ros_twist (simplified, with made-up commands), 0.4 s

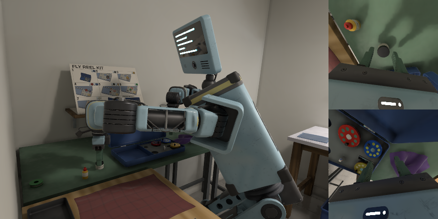R 364 -134 88, 0 -1 -100, 25 -97 0, 60. L 544 305 39, 0 0 -100, 57 -82 0, 51. Base. Camera -18 959 432, 36 -91 -18, -92 -38 5

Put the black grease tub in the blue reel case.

right_twist: {linear: {x: 0.016, y: -0.197, z: 0.069}, angular: {x: 0.00, y: 0.00, z: 0.00}}
right_gripper: {position: 0.060}
left_twist: {linear: {x: 0.000, y: 0.000, z: -0.019}, angular: {x: 0.00, y: 0.00, z: 0.00}}
left_gripper: {position: 0.045}
cmd_vel: {linear: {x: 0.000, y: 0.000}, angular: {z: 0.000}}
